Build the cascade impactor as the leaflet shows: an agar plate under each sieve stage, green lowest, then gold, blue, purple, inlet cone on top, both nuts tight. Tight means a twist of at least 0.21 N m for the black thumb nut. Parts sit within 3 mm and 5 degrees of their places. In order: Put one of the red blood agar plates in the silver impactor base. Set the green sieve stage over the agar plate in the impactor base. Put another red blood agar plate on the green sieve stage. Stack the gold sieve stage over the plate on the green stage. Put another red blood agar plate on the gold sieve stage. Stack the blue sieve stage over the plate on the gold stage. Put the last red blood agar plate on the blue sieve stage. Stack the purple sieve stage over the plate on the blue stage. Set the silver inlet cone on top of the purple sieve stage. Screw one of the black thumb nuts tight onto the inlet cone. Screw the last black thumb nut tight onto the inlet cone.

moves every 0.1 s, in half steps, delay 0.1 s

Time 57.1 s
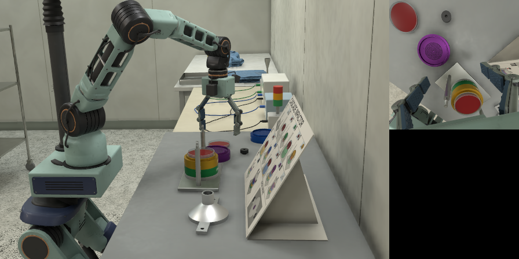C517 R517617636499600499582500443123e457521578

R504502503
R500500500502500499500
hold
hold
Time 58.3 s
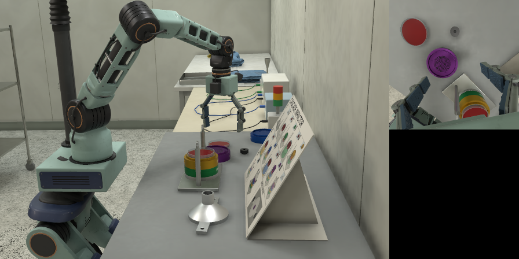C517 R520617649500600500582500443123e460521588

B504535500
B504536500
B505536500
B505535500
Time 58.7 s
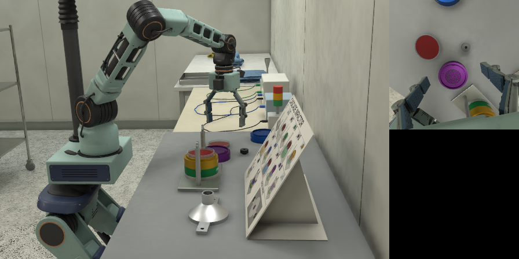C517 R524617666500600500582500443123e464521607

B504534500
B503532501
B503529501
B503526500
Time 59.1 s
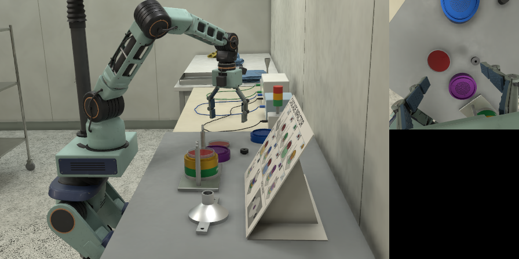C517 R527617680500600500582500443123e467521621

B503521500
B502516500
B502511500
B501506500
